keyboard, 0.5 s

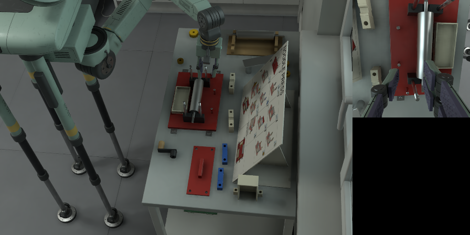R -39 1404 1239, -11 99 -5, -98 -10 15, 36. Base. Camera 1560, -9 80 59, 99 11 0

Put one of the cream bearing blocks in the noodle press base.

> d55 f37 w31 i2 l4 x3
